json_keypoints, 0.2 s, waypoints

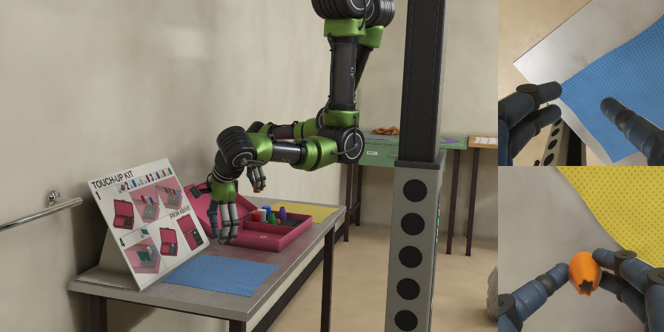R 531 -439 931, -14 -16 -98, -74 68 0, 19, tips 0 -17 145, 12 18 147, -12 20 147. L 303 458 1002, 0 0 -100, 76 -65 0, 34, tips 0 26 146, 12 -25 147, -12 -25 147. Base. Camera -248 1765 1418, 34 -92 -17, -94 -35 2
{"right": {"points": [547.4, -420.5, 1048.6, 545.3, -452.5, 931.3, 516.4, -426.1, 931.2], "thumb": [0.0, -17.0, 145.0], "index": [11.5, 18.3, 146.8], "middle": [-11.5, 20.0, 146.7]}, "left": {"points": [302.7, 458.5, 1121.7, 323.4, 440.9, 1001.8, 282.4, 475.9, 1001.7], "thumb": [0.0, 26.0, 145.8], "index": [11.5, -25.2, 146.6], "middle": [-11.5, -24.9, 146.7]}, "base": [0.0, 0.0, 0.000]}

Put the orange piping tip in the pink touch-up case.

{"right": {"points": [507.0, -357.0, 1057.5, 499.0, -383.9, 940.2, 481.2, -367.6, 940.2], "thumb": [0.0, -4.8, 140.1], "index": [11.5, 6.8, 143.1], "middle": [-11.5, 9.7, 143.7]}, "left": {"points": [302.8, 458.8, 1121.6, 323.5, 441.2, 1001.7, 282.6, 476.1, 1001.6], "thumb": [0.0, 26.2, 145.4], "index": [11.5, -24.4, 146.6], "middle": [-11.5, -24.0, 146.7]}, "base": [0.0, -0.1, 0.000]}
